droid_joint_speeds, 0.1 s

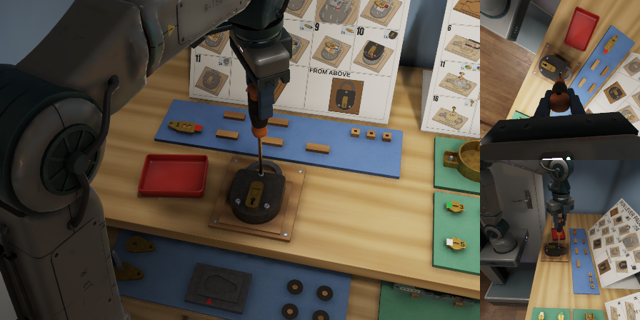R joints 6 4 -10 96 0 80 38, 460 -115 1064, 0 -1 -100, 82 58 -1, 31. Torso joints 384. Camera -93 -257 1584, 63 21 -75, 25 -97 -6

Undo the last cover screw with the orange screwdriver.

[0.08, 0.00, 0.11, 0.00, 0.00, 0.00, -2.22, 1.00, 0.000]
